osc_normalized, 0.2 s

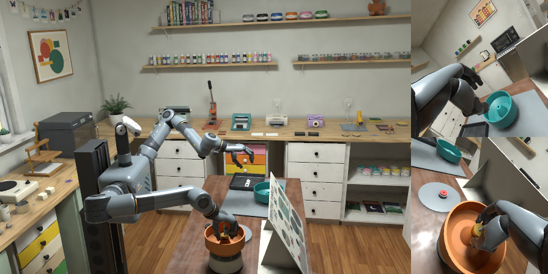R 551 -291 135, -1 1 -100, 86 50 0, 35, tips 17 21 124, 26 73 124, 6 73 125, -13 40 66. L 617 187 248, 45 8 -89, -87 -18 -45, 44, tips 17 -17 123, 26 -77 124, 6 -77 125, -15 -78 121. Base. Camera 688 -1488 943, -15 94 -31, 99 15 -5

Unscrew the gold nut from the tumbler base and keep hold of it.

[0.003, -0.006, 0.002, -0.003, 0.003, -0.514, 0.25, 0.000, 0.000, 0.000, 0.000, 0.000, 0.000, 0.000, 0.000, 0.000, 0.000, 0.000, 0.000, 0.000, 0.000, 0.000, 0.000, 0.000, 0.000, 0.09, 0.000, 0.000, 0.000, 0.000, 0.000, 0.000, 0.000, 0.000, 0.000, 0.000, 0.000, 0.000, 0.000, 0.000, 0.000]
